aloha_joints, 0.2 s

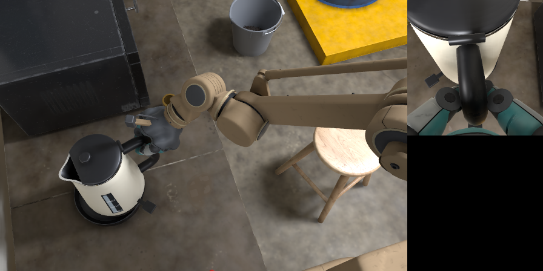R joints -37 57 136 39 67 54, 537 533 1048, -3 70 -72, 90 -30 -33, 33, tips 0 -8 118, 8 5 119, -55 32 121. Torso joints 251. Camera 139 506 1890, 41 -13 -90, -29 -96 0
[-0.638, 0.989, 2.370, 0.681, 1.168, 0.940, 0.25, 0.000, -0.008, 0.118, 0.008, 0.005, 0.119, -0.055, 0.032, 0.121, 0.251]

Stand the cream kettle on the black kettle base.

[-0.657, 0.995, 2.386, 0.692, 1.104, 0.994, 0.13, 0.003, 0.009, 0.104, -0.012, -0.010, 0.096, -0.029, 0.017, 0.118, 0.251]
